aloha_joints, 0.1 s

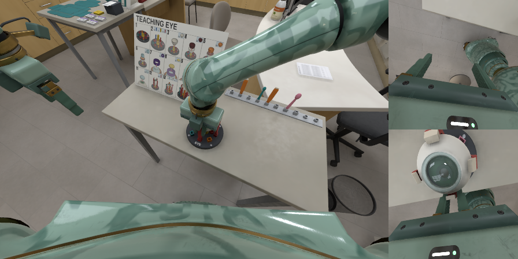R joints 120 10 -116 113 120 -74 142, 385 -8 98, 2 0 -100, -41 -91 -1, 17. L joints 130 78 -105 123 147 -123 64, 382 360 221, -1 0 -100, -42 -91 1, 96. Torso joints 279. Base. Camera 158 3 478, 52 2 -86, 4 -100 0
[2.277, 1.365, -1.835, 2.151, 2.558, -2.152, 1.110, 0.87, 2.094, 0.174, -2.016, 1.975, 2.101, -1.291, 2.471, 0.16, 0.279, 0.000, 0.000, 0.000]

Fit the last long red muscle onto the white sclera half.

[2.277, 1.365, -1.835, 2.150, 2.558, -2.153, 1.110, 0.87, 2.091, 0.173, -2.018, 1.973, 2.098, -1.290, 2.471, 0.25, 0.279, 0.000, 0.000, 0.000]
